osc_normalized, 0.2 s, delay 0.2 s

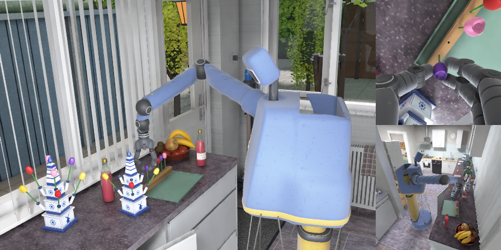R 774 -262 1089, 0 -1 -100, -93 -37 0, 14, tips 0 -19 175, 15 18 177, -15 17 177. Base. Camera -47 1626 1950, 27 -92 -29, -96 -27 -5

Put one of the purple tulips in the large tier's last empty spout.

[0.034, 0.050, 0.204, 0.079, 0.025, 0.000, 1.00, 0.000, 0.000, 0.000, 0.000, 0.000, 0.000, 0.000, 0.000, 0.000, 0.000, 0.000, 0.000]
